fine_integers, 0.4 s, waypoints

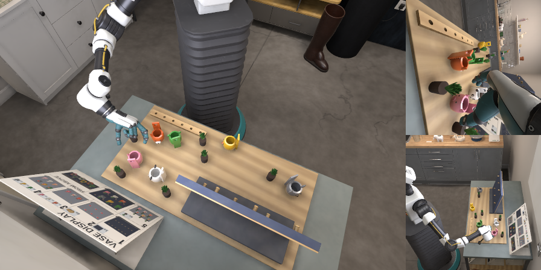R 468 -450 98, 58 -7 -81, 13 99 1, 86, tips 15 -4 124, 23 97 126, 7 97 125, -10 40 66, -21 39 59. Base. Camera 971 -278 914, -49 11 -86, 23 97 -1
46771,-45038,9803,1641,25148,-428,8605,1502,-387,12420,2339,9713,12572,669,9721,12541,-992,3996,6618,-2138,3933,5940,0,0,0

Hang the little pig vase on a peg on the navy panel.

47257,-45171,9248,1644,25142,-428,8360,1503,-94,12419,2338,9522,12571,667,9480,12541,-997,4088,6596,-2114,3927,5945,8,65,-5
